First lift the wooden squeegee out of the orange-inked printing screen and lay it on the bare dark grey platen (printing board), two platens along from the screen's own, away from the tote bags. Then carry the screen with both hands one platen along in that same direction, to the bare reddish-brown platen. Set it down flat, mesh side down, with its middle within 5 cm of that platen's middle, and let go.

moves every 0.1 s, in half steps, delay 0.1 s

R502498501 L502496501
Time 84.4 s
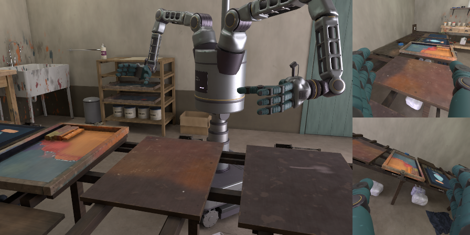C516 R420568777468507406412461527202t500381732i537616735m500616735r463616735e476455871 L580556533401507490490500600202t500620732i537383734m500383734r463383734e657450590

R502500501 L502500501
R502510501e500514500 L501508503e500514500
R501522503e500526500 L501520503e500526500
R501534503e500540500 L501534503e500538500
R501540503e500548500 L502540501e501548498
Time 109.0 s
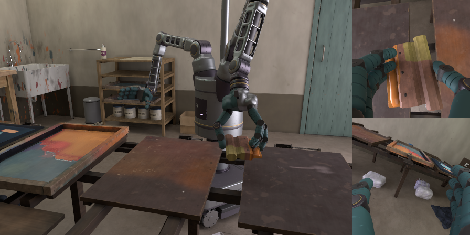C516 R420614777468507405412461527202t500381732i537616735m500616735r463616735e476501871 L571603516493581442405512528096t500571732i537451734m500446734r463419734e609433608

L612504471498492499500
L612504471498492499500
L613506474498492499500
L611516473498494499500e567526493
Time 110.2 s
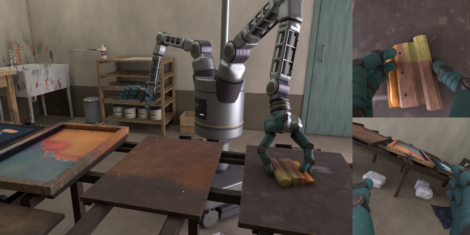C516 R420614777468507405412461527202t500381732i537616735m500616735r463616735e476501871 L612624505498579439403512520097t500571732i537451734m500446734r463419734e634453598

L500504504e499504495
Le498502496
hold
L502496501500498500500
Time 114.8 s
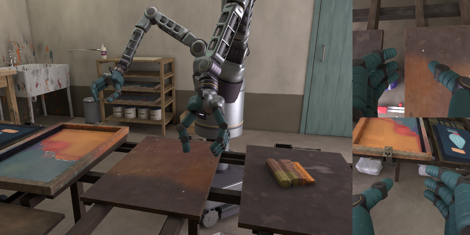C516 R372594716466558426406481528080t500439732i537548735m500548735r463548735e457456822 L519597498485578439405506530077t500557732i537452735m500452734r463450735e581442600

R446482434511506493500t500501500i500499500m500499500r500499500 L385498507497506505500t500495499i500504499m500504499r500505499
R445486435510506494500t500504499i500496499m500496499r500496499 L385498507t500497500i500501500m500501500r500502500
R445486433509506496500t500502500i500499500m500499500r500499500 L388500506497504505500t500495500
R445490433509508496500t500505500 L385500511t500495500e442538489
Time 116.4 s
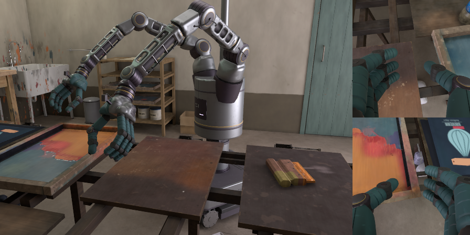C516 R326600660466571438409493541068t500451732i537547734m500546734r463546734e440474751 L422604507472574438409500541067t500549732i537453735m500453734r463454734e530474600

R455522439499508502500 L389508519494506506500
R465526449 L397506518
R480526456 L407504517497504505500
R489524471 L430502512496504507500
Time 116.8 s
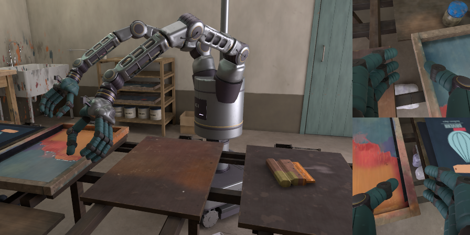C516 R318605648465572440410493543068t500451732i537547734m500547734r463547734e438486739 L400606511470573438410499543067t500549732i537453735m500453734r463454734e517489604

R494518483 L455500509
R500508493 L479496504
hold
R502496504
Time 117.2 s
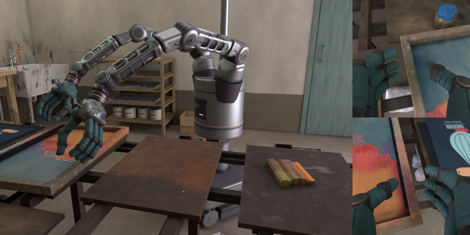C516 R317608645464571440411492544068t500451732i537547734m500547734r463547734e438490738 L393607512468571438410498544067t500549732i537453735m500453734r463454734e514493606

hold
hold
hold
R502496504
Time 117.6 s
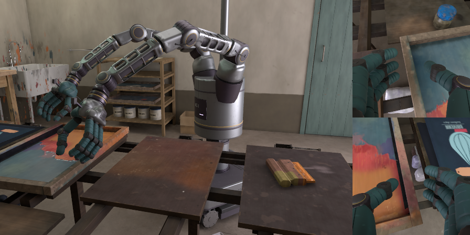C516 R317608646464571439411492544068t500451732i537547734m500547734r463547734e438490738 L393607512467571438411498545067t500549732i537453735m500453734r463454734e514493606

R502494504
R502494504
hold
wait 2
R500510496 L499512497
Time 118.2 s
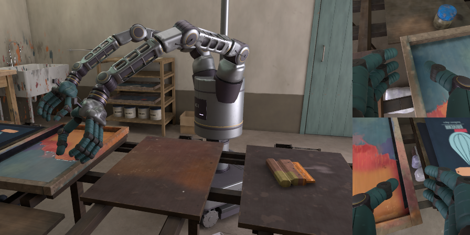C516 R317608646464571439411492544068t500451732i537547734m500547734r463547734e438490738 L394607512467571438411498545067t500549732i537453735m500453734r463454734e514493606

R499528490 L497528489
R498550480e494570471 L495550481
R495558476t500502500i500497500m500497500r500497500e495582469 L494558478t500498500i500503500m500502500r500502500
R495554476t500508500i500492500m500492500r500492500 L495556481t500492500i500509500m500508500r500508500
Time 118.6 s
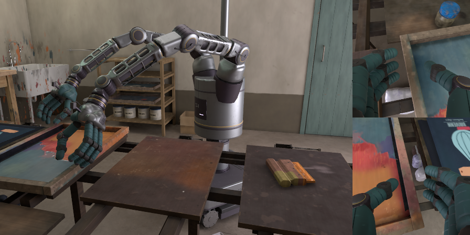C516 R316615643465571439410493544068t500451732i537546734m500546734r463546734e437500734 L393614509468572438410498544067t500549732i537453735m500453734r463454734e512504606

R497544482t500511500i500488500m500488500r500488500 L497546485497502501500t500488500i500512500m500512500r500512500
R498530487t500511500i500488500m500488500r500488500 L497530489t500488500i500512500m500511500r500512500
R501520491t500511500i500488500m500488500r500488500 L500520493t500488500i500512500m500511500r500512500
R501510498t500511500i500488500m500488500r500488500 L500508496t500489500i500512500m500511500r500512500
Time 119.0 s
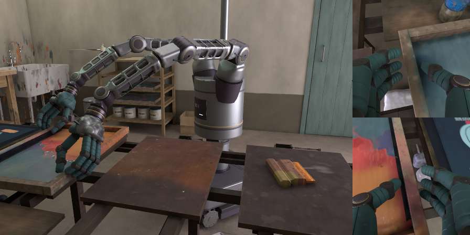C516 R315624639464571440410492544045t500461732i537534734m500534734r463534734e437509731 L391624505467571438411499545044t500538732i537466735m500465734r463466734e510514606

Rt500511500i500488500m500488500r500488500 L502502501499500502500t500489500i500512500m500511500r500512500
R503496502t500511500i500495500m500495500r500501499 Lt500489500i500505500m500511500r500510500
Rt500499500i500495500m500501500 Lt500501500i500500499m500498500r500505500
Rt500505498i500499499m500496498r500493498 Lt500495498i500505498m500504498r500501499
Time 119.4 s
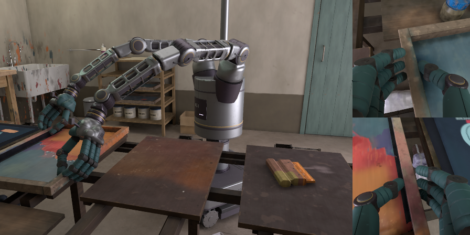C516 R315625639464571439411492544030t500469733i537523735m500527736r463531736e437510731 L392625505467571437411498545030t500531733i537474736m500472736r463477735e510514606

Rt500511495i500495498m500489496r500486497 Lt500487495i500509498m500508497r500505498
Rt500520493i500492497m500486496r500483497 L502494504t500479492i500512496m500513496r500508496
Rt500522492i500492497m500486496r500484496 Lt500477491i500514496m500513496r500510496
hold
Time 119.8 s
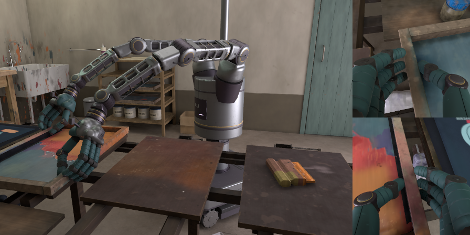C516 R315626639464571440410492544029t500469732i537516732m500526735r463529735e437510731 L392625505467571437411498545029t500530732i537474735m500473735r463479734e510515606

Rr500484495
Rm500486495
hold
L502494504
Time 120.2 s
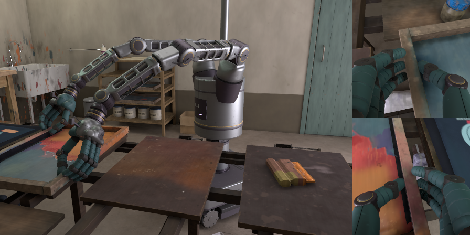C516 R315626638464571440410491544028t500469732i537513731m500526735r463529736e437510731 L392625505468570437410499544029t500530732i537474735m500473735r463479734e509515607

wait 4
L500492507
R502494504
L499492509
hold
L500492507
hold
R503488502 L500484507
R503474502 L500472507
R502456504 L500454507
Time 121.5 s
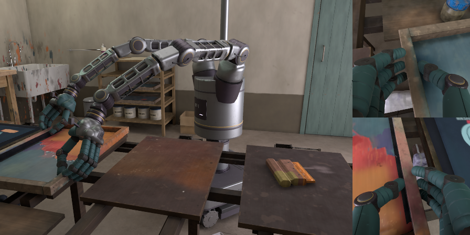C516 R315625639464571440410491544028t500469732i537513731m500526735r463529736e437508732 L391625505468571437410499544029t500530732i537474735m500473735r463478734e510514607

R502436504 L502438508
R503434502 L504434509
R503442502 L505446508
R502460501 L503466506
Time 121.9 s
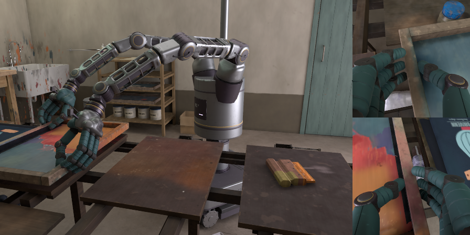C516 R315615639464571440410491544028t500470732i537513731m500526735r463530736e438500732 L391614505468570436410499544029t500530732i537474735m500473735r463479734e511506606

hold
hold
hold
hold
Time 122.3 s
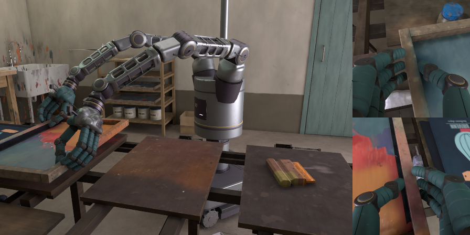C516 R315614639464571440410491543028t500470732i537513731m500526735r463530736e438500732 L391613505468571437410499544029t500530732i537474735m500473735r463479734e511505606

R518484497 L518488501
R536486491 L535490495
R557486482 L561490487
R570486479 L576490482
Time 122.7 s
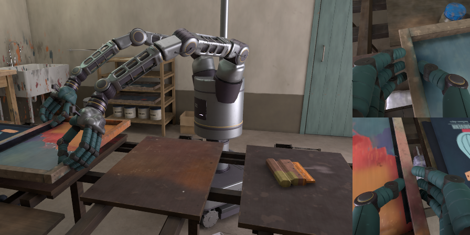C516 R321614637463571440410491544028t500470732i537513731m500526735r463530736e439493733 L397613503468570436410499544029t500530732i537474735m500473735r463479734e515500603

R590488474 L592490478
R600490473498502496500 L601490474504504500500
R606492470 L610492472
R606492470 L610492472
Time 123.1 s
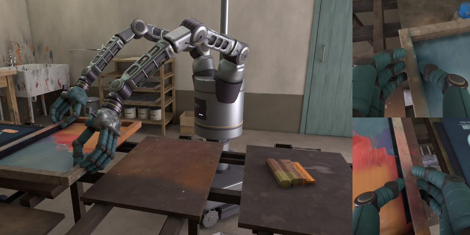C516 R340613631463570440411490544028t500470732i537513731m500526735r463530736e440481740 L416613497467570437411498545029t500530732i537474735m500473735r463479734e527487597

R606494470 L610492472
R607498472 L607492472504502498500
R607500472 L610490472
R608498471 L611492473
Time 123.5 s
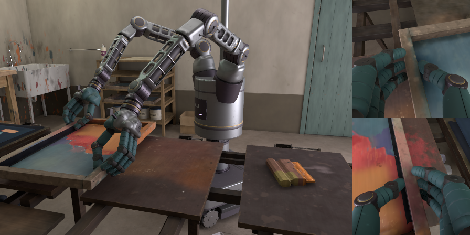C516 R362613624462571440411490544029t500470732i537513731m500526735r463530736e437480752 L438613490467571437411498545029t500530732i537474735m500473735r463479734e539479592

R609496469499500495500e486526524 L612492471
R609494469e488524512 L612494471
R609496469e493522500 L612494471i500514495r500508497
R606496470e495520492 L610494472e567490477
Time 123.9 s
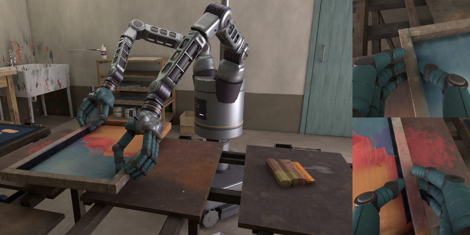C516 R384613617463571440411491544029t500470732i537513731m500527735r463530736e435484757 L460613483468571437411499545029t500530732i537474735m500473735r463479734e555474587

R606496470e498518483 L610494472e566494478
R604492469e500516477 L608492471e570494479
R606494470e500516468 L612492471e569498481
R606494470e503516463 L610492472e571500482
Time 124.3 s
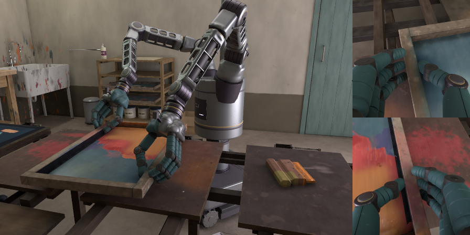C516 R406613610463571440411491544029t500470732i537513731m500527735r463530736e434487754 L482613477468571437411499545029t500530732i537474735m500473735r463479734e571471583

R605494467 L611492470e569502485
R604494469 L608492471e569506485
R605492467 L608492471e573508487
R604492469 L608494471e572510489
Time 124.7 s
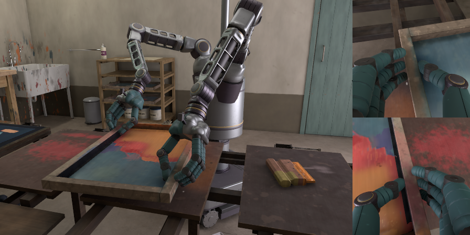C516 R428613603464571439410491544029t500470732i537513731m500527735r463530736e436489746 L504613470468571437410499544029t500530732i537474735m500473735r463479734e587471581

R599502470 L601500474e567518488
R585512473 L588510477e561528487
R556530484 L556528487e542542483
R526540495 L526538495e524552479
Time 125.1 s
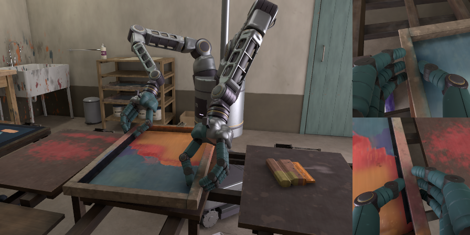C516 R445617598464571440410491544029t500470732i537513731m500526735r463530736e438495736 L522617464468571438411499545029t500530732i537474735m500473735r463479734e600474579

R505540503 L504536505e508548482
R501528503 L506526506e502538485
R500514504 L501514505e500530488
R501510505 L501508505e496524491
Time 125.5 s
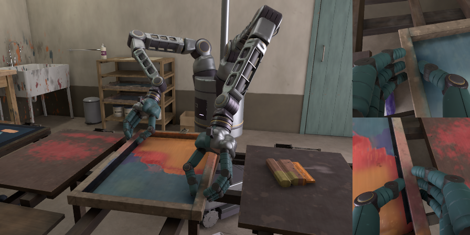C516 R446624597464570439410492543028t500470732i537513731m500526735r463530736e437501734 L523625464468571437410499544029t500530732i537474735m500473735r463479734e603481577

R501512505 L500504504e494516494
Le493510496
L501498505e493508496
R500512504499502497500 Le496510495
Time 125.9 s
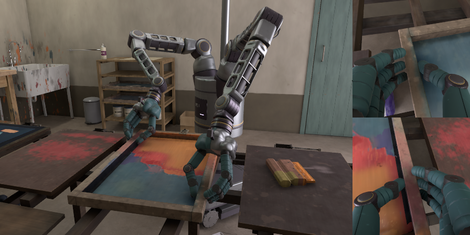C516 R446624597464570439410491543028t500470732i537513731m500526735r463530736e437501734 L523625464468571437410499544029t500530732i537474735m500473735r463479734e603482576

Le493508496
hold
L500498504
R500514504t500514495m500488496r500487496 L500502504500500500500t500482493i500511496m500509497r500505498
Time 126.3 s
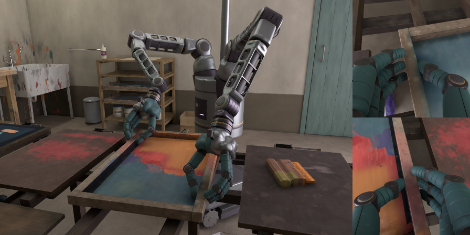C516 R446624597464570439410491543028t500470732i537513731m500527735r463530736e437501734 L523625464468571437410498544029t500530732i537474735m500473735r463479734e603482576

Rt500505499m500496499r500496499 L498500503t500494498i500504499m500503499r500502499
R500512504t500499500i500501500m500501500r500501500 Lt500501500i500499500m500499500r500499500
Rt500499500i500502500m500501500r500501500 L501498503502504501500t500502500i500498500m500499500r500499500
R498504503t500498500i500503500m500501500r500501500 L501496503t500502500i500497500m500499500r500499500
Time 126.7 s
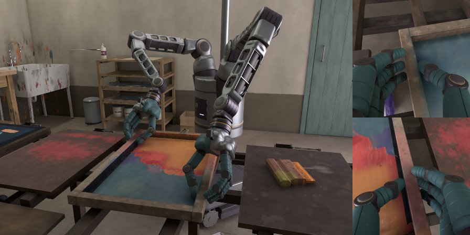C516 R446625597464570438410492543031t500469731i537514731m500529735r463532736e437502734 L523626464468571437410499544032t500532732i537473735m500471735r463477734e603482576

Rt500497500i500503500m500502499r500501499 Lt500502500i500497500m500498500r500498500
R500502504t500493500i500509501m500506499r500504499 L501492503t500506500i500493500m500495500r500493500
R500500504t500486501i500520503m500511500r500509499 L502490501t500510499i500488499m500489499r500486500
Rt500478501i500523503m500514500r500513499 Lt500514499i500485499m500486499r500482500
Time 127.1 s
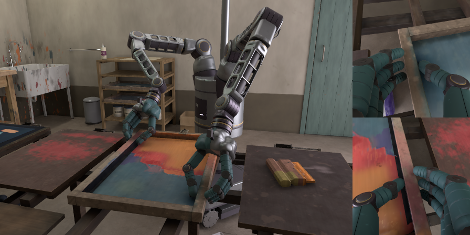C516 R446625597464570439410493544041t500465731i537523732m500534735r463536735e437502735 L523625464467571437411498545043t500537732i537466735m500466735r463470734e603482576

R502498504t500473500i500524502m500515500r500513499 L502492501t500515500i500485500m500485500r500481501
R502496504t500476500i500516502 L501490503t500510500i500490500m500490500
R504486505t500482499i500510501 L501478505
R505470508 L502464508
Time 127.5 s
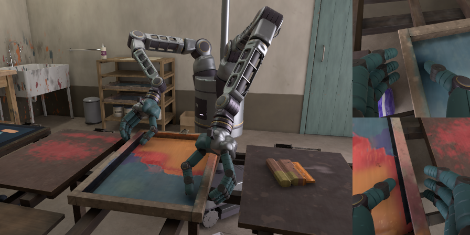C516 R446624597464571439410493544082t500438731i537547735m500549735r463549734e437501735 L523624464467571437411498545070t500550732i537452735m500452735r463452735e603481577

R506448513t500505501 L505446512
R505432519t500512501 L506432517
R506418525t500513501e507434523 L506418525
R508414530e509432528 L510414531
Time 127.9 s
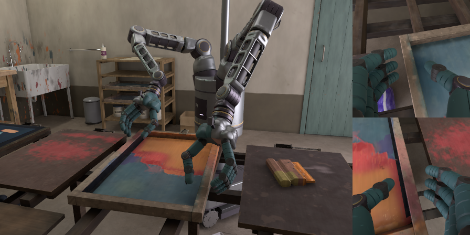C516 R447611601464570439410493544077t500444732i537548735m500549735r463549734e438490739 L524611467467570437411498545071t500551732i537451735m500451735r463452735e604469582

R508422530e512434528 L510420531
R507434527e512444523 L509432528
R506452522e509462517 L506450522
R504466516 L503466515
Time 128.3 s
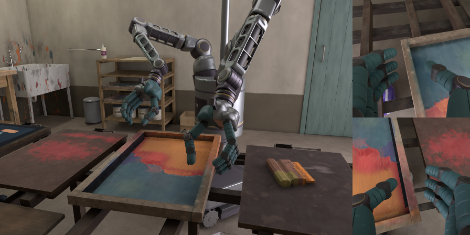C516 R449598606464570439410492544073t500448732i537548735m500549735r463549734e439478745 L526597473467570437411498545071t500551732i537451735m500451735r463452735e605456588

R502482508 L502482508
hold
hold
hold
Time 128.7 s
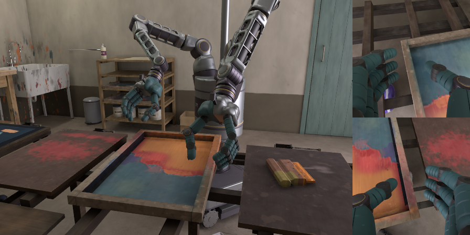C516 R449596607464571439410492544073t500448732i537548735m500549735r463549734e440476746 L526596474467571438411498545072t500551732i537451735m500451735r463452735e604454590

hold
hold
hold
R501496503
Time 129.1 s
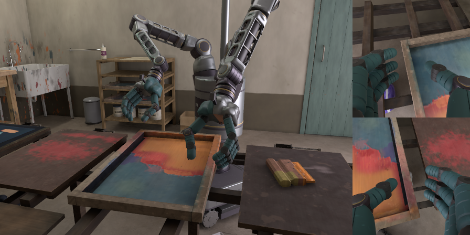C516 R449596607464571439410492544073t500448732i537548735m500549735r463549734e440476746 L526596474467571437411498545072t500551732i537451735m500451735r463452735e604454590

hold
hold
hold
hold
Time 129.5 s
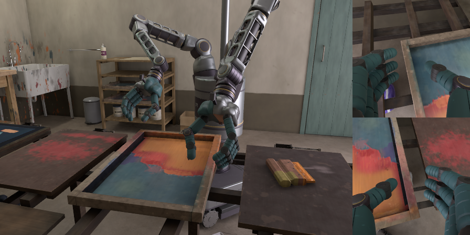C516 R449596607464571439410492544073t500448732i537548735m500549735r463549734e440476746 L526596474467571437411498545072t500551732i537451735m500451735r463452735e604454590

done
